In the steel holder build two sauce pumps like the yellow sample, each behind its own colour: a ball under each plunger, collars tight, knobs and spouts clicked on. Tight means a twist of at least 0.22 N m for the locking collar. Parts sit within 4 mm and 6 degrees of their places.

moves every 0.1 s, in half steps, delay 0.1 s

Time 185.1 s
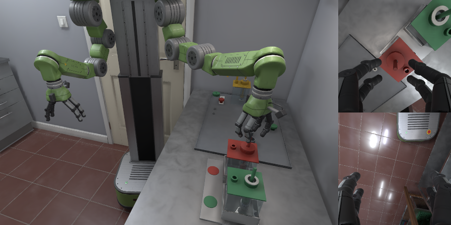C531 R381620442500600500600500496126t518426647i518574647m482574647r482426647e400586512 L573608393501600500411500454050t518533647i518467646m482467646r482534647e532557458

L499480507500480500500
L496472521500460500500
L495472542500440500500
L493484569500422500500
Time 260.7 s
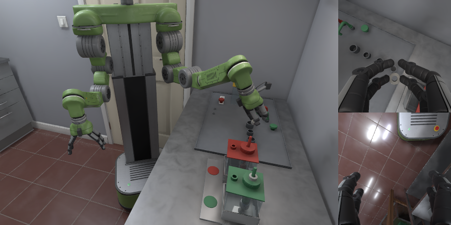C531 R402656431500600500598500522126t518426647i518574647m482574647r482426647e403621503 L590612422549587509516501401008t519514645i518490644m482483647r482518646e525589482

L468462394497482499500t500487495i500516492m500524490r500476490
L473468409497486499500m500524489
L479474433498490501500t500496498i500506497m500519492r500480492
L485480452496494502500t500504501i500496502m500509497r500490497
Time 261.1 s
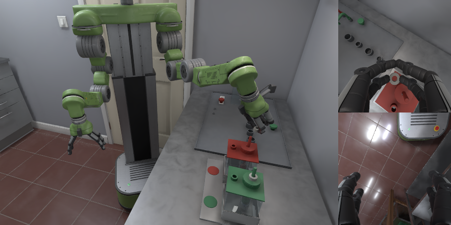C531 R402656431500600500598500522126t518426647i518574647m482574647r482426647e403621503 L583605401548586516529501404000t519508643i518496642m482484646r482517646e526573462

L492488473496496500500t500507502i500492503m500505498r500495498
L498496490
Lt500497499i500503499m500513495r500486495
Lt500489496i500514494m500522491r500478491
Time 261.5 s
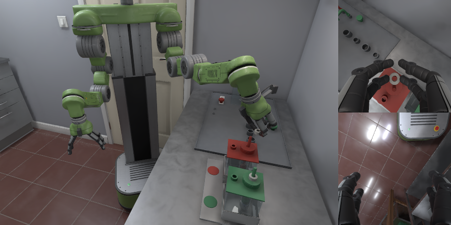C531 R402656431500600500598500522126t518426647i518574647m482574647r482426647e403621503 L582603396548586516531500405008t519514645i518490644m482483646r482518646e525567456

L499498503t500488495i500516492m500524489r500476489
Lt500493497r500477490
Lt500499500i500501500m500514495r500485495
L500498504t500507503i500492504m500505499r500495499
Lt500506502i500492503
